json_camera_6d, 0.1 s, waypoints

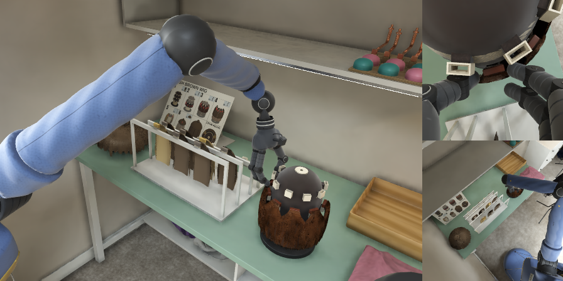R 206 126 1143, 14 96 26, -86 24 -45, 35, tips 0 -29 177, 15 29 178, -15 27 178. Base. Camera 850, 5 -88 -47
{"arm": {"position": [0.206, 0.126, 1.143], "rotation": [0.492, 0.162, -0.856, -0.860, 0.245, -0.448], "gripper": 0.035, "thumb": [0.000, -0.029, 0.177], "index": [0.015, 0.029, 0.178], "middle": [-0.015, 0.027, 0.178]}, "base": [0.000, 0.000, 0.000]}

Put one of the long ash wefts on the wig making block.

{"arm": {"position": [0.196, 0.100, 1.142], "rotation": [0.493, 0.163, -0.855, -0.860, 0.240, -0.450], "gripper": 0.035, "thumb": [0.000, -0.029, 0.177], "index": [0.015, 0.029, 0.178], "middle": [-0.015, 0.027, 0.178]}, "base": [0.000, 0.000, 0.000]}
